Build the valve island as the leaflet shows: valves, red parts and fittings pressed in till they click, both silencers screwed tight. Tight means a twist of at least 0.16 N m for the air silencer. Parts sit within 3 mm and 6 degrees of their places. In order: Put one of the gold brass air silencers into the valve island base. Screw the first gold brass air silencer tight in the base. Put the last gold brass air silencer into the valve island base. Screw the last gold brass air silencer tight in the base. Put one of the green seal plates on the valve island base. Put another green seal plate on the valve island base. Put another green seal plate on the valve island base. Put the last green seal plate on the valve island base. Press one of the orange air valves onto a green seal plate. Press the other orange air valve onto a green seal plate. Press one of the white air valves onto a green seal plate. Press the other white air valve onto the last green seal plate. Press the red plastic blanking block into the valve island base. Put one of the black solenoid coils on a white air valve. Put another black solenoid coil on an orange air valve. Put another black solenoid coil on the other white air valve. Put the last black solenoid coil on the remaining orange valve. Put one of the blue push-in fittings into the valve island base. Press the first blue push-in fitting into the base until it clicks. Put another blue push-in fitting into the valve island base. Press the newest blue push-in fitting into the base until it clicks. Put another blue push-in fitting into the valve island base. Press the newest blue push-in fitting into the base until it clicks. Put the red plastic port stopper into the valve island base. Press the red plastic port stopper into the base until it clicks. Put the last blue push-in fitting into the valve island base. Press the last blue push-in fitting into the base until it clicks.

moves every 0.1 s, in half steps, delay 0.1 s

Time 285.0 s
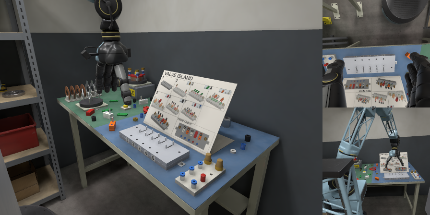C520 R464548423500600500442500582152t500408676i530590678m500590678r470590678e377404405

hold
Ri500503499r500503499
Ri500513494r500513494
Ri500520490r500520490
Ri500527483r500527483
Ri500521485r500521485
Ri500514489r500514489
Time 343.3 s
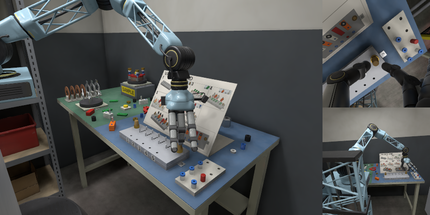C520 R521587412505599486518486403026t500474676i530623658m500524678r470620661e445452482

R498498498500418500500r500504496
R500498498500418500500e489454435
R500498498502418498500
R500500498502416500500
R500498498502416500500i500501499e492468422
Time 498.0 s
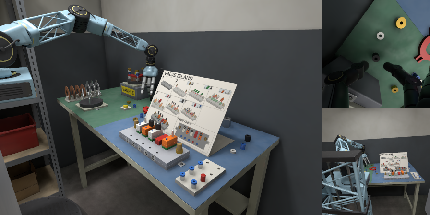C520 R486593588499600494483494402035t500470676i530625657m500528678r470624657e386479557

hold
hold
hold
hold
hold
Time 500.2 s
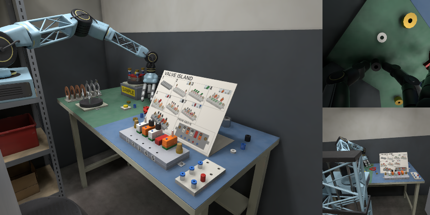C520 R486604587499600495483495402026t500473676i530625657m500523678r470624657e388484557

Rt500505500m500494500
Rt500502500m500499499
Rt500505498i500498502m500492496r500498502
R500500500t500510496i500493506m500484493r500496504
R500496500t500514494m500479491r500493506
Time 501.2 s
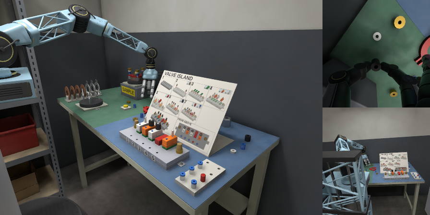C520 R484593582500600495483495402019t500477676i530610668m500519678r470611668e384474556

R478446394t500507498i500492505m500489496r500492505e473420479
R479458382t500508497i500492505m500487495r500492505e481426476
R480464380t500509497m500485494r500492504e486432474
R482468377t500511496m500483493r500492504e492440473
R482470375t500512495m500481492r500494503e496442470
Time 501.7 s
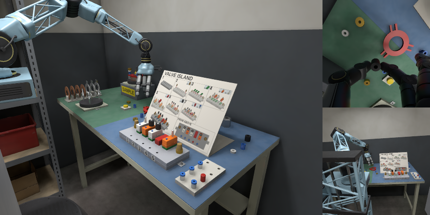C520 R479582552500600496483496402018t500477676i530600675m500518678r470598674e380455549

R484472375t500513495m500480492e502444467
R486476375e508448465
R488476375t500512496e513452462
R489478372e517456461
R492478374e521460461
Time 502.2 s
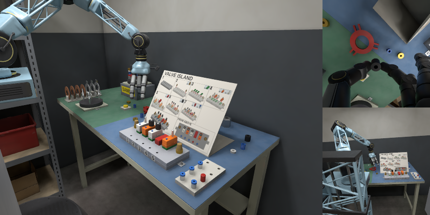C520 R475576520500600495483495402017t500477675i530600675m500518678r470595676e382441539

R494480374e527464458
R498480375e531466456
R500480373e536470455
R504484374e542474454
R510486374500500500500e550480451
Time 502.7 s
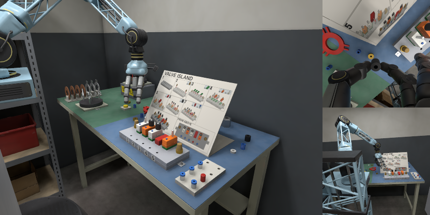C520 R475571487499600495483495402017t500477675i530600675m500518678r470595676e391432527

R520492374e558490450
R529498379e566500451
R539514396e573514458
R544528418e574528466
R536538453
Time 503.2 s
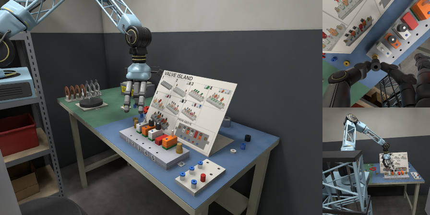C520 R483573459499600495483495401017t500477675i530600675m500518678r470595676e409433515

R522538481
R508524497
hold
R500500500t500508497i500499500m500487495r500499500
Rt500505498m500492497
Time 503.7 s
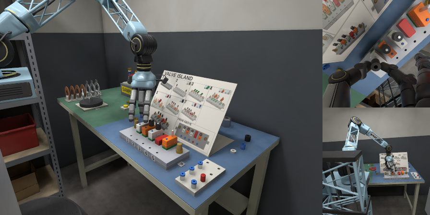C520 R486578457499600495483495402017t500477675i530599675m500518678r470595676e414437514

Ri500499500
R500502500498500498500i500498501
R500506498i500497501
R500510500
R500510500
R500510500
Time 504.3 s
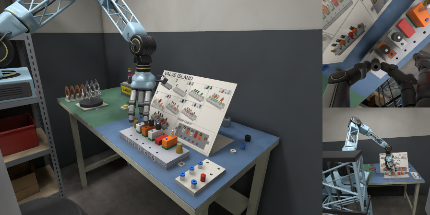C520 R486580456500600494483494402018t500477675i530595676m500518678r470594676e414438514

R498512498
R500512498
R500512500
R500512500
R500512500
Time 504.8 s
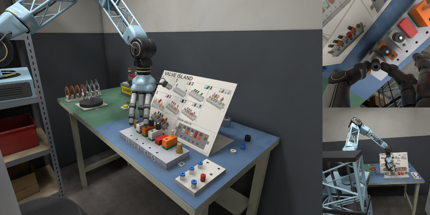C520 R486583456500600494483494402018t500477675i530595676m500518678r470594676e416439514

R500512500
R500510500
R500510500
R500510500
R500510500
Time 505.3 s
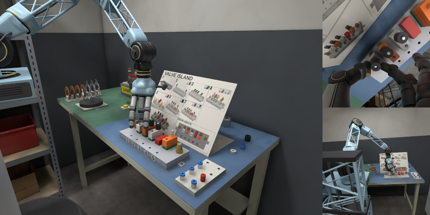C520 R486586456500600494483494402018t500477675i530595676m500518678r470594676e418441514

R500508500
hold
Ri500499500m500490497r500501500
Rt500507498m500488496
Rt500506498m500491497
R500500500t500502499i500501500m500497499r500499500
R500498500t500499500m500501500
hold
R500498500t500499500m500501500
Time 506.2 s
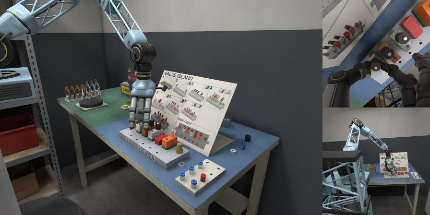C520 R486587456500600494483494402021t500476675i530595676m500520678r470594676e418441514

R500496500t500499500m500501500
R500490500t500496500m500503500
R500474500t500493500i500511494m500507500r500512494
R500458500t500494500i500517491r500517491e476482505
R500446500t500497500i500519488m500505500r500521488
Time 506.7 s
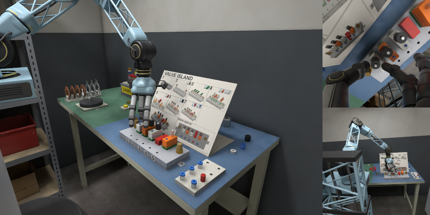C520 R486582456500600494483494402033t500470675i530605672m500526678r470603672e415438514

R498450500i500516489r500518488
R500468500i500513490r500513491
Ri500509493r500508493
hold
Ri500502498r500503498
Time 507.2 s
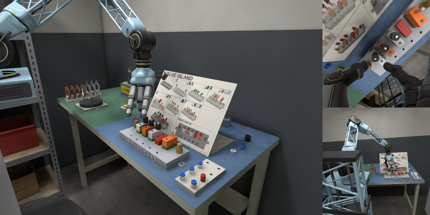C520 R486575457500600494483494402036t500469675i530623658m500528678r470623658e412435514

hold
Ri500501499
R500500498
R496500497 B502500500
R491500493 B505500500
R489500491 B508500500
